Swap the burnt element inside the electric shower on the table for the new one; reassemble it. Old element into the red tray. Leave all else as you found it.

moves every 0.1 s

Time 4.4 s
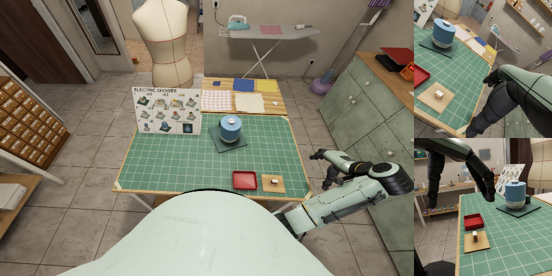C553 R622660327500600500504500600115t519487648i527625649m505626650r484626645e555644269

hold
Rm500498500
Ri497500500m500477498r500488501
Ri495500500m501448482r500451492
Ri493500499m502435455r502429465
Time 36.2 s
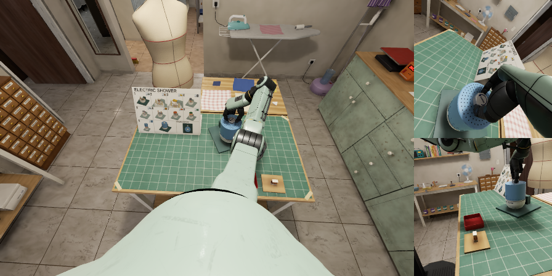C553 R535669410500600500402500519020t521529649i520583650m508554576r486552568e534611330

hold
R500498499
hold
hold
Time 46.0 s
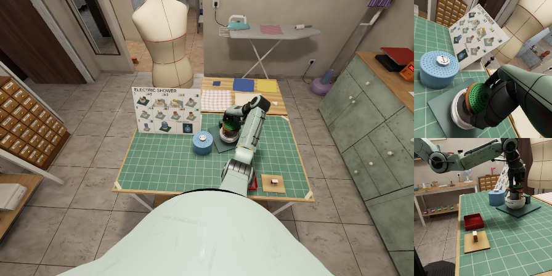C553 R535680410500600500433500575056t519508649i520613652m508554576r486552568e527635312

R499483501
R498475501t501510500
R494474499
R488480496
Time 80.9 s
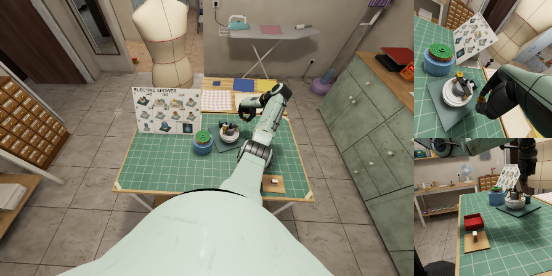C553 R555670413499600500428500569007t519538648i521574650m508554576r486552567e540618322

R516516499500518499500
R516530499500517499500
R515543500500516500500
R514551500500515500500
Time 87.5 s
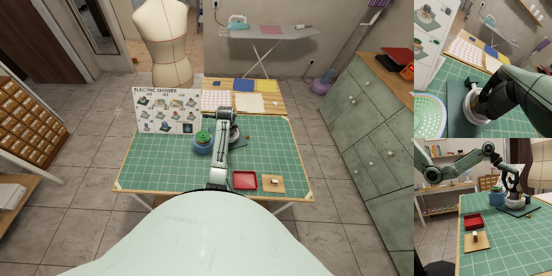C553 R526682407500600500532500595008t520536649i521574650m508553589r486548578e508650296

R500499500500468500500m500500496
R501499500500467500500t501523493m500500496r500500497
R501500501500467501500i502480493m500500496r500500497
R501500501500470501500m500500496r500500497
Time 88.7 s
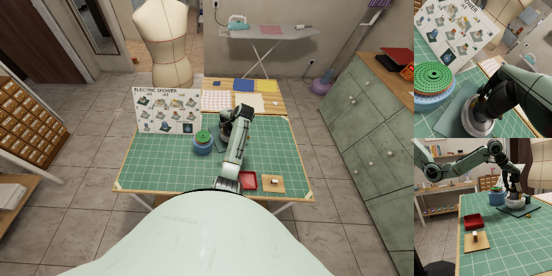C553 R526682407500600500466500594008t521536649i521575650m508553578r486550570e517646300

R500500501500501500500i500501500
R499498500t500500499i500501500
R498496498t499498500i499503500
R496495495t499494500i499506500m500500503r500499503
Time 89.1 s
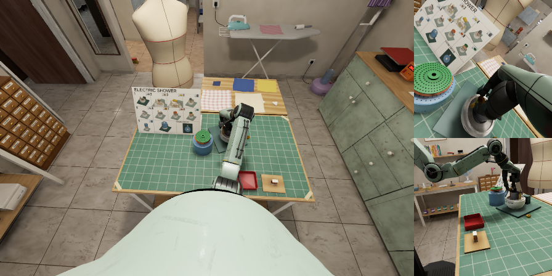C553 R525681407500600500467500594011t521535649i521577650m508553579r486550571e517646300

R495496492t499491500i499509500m500501504r500499505
R496497489i499508500m500500505r500499507
R497498487m500501505
R499500483m500500503r500500504
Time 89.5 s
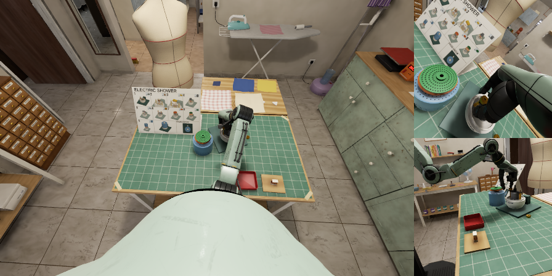C553 R524680402500600500467500594024t520526649i520586650m508553584r486548578e515648296

R501500481m500500503
R507501484m500500503
R512502490
R514502497m500500502
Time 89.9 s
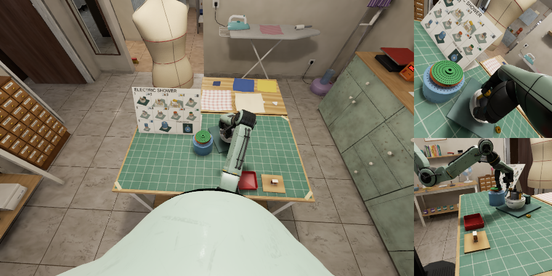C553 R526680396500600501467499594025t520526649i520587650m508553588r486548579e516651291

R515502504499500500500m500500502
R514501508
R511501511i499502500
R506501514
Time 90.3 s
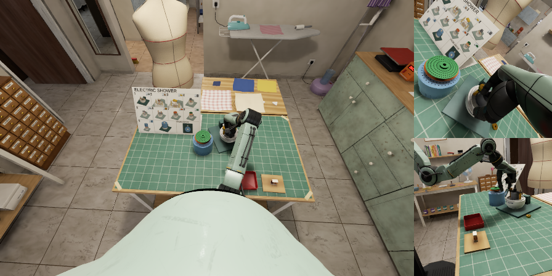C553 R532680398500600500467500594022t520526649i521581649m508553590r486548579e518649295

R501501515i498507501
R495501514i498509501
R490501512i498510501
R485502507i498511501
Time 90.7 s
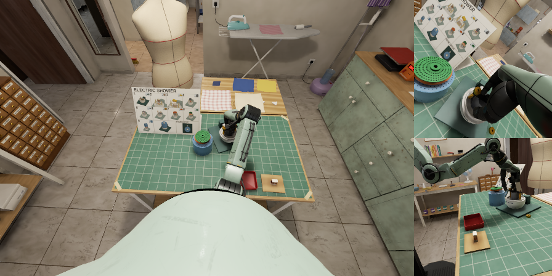C553 R531680403500600500467500594024t520526649i520584649m508553590r486548579e518647298

R484502502
R483501497
R485498492i500499500
R492498485i501496500
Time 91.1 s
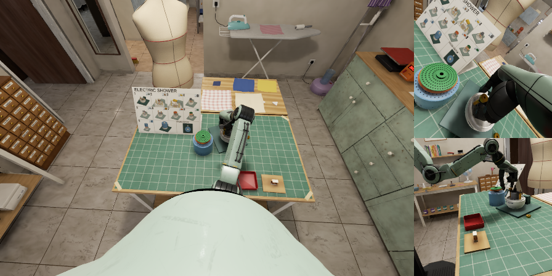C553 R524680402500600500467500594027t520526649i519592650m508553590r486548579e516648296

R499499482i501495500
R506501484
R512502491
R515502498
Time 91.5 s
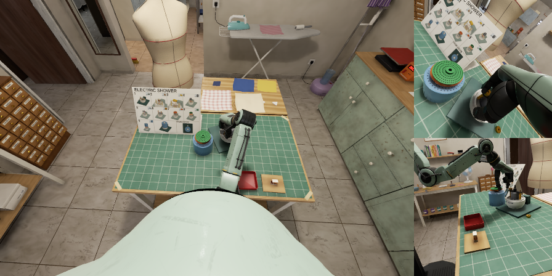C553 R526680396500600500467500594025t520525649i520587650m508553590r486548579e516651292

R515501504
R513501508
R510501510t499500500
R506501513i498505500
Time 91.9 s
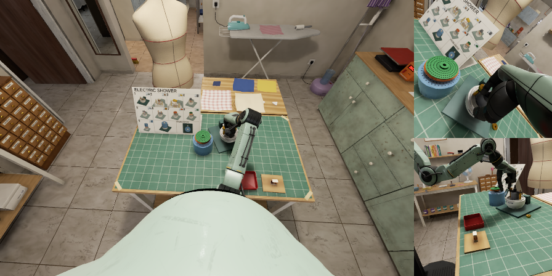C553 R531680398500600500467500594022t520525649i521581650m508553590r486548579e518649295

R501501515i498507500
R495501515i497509501
R490501512i498510501
R486502506i498510501
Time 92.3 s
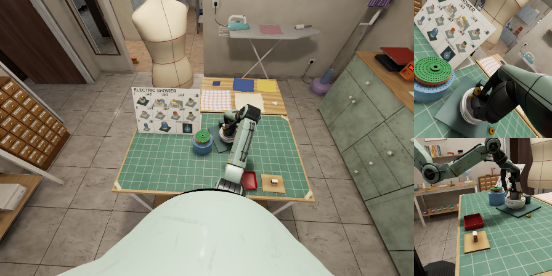C553 R531680403500600500467500594024t519526649i520585649m508553590r486548579e518647298

R484502502i498508501
R483501497
R485499493i499500500
R491498486i500495500
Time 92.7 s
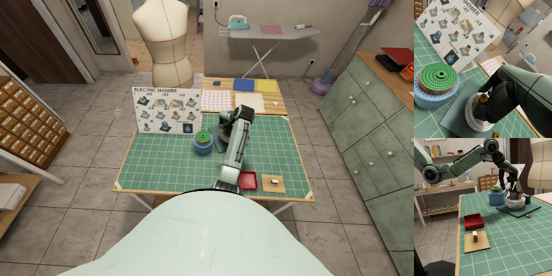C553 R524680402500600500467500594028t519526649i519593650m508553590r486548579e516648296

R499499481i501494500
R507501483
R512502490
R514502498
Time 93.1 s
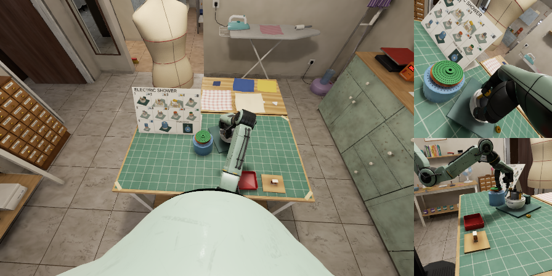C553 R526680395500600500467500594025t519525649i520587651m508553590r486548579e516651292

R514501504
R513501508
R510501510i499503500
R506501513
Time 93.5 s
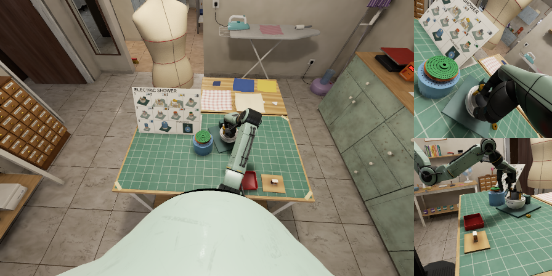C553 R532680398500600500467500594022t519525649i521581650m508553590r486548579e518649295

R501501515i498507500
R495501515i498509501
R489501512i498510501
R485502506i498510501
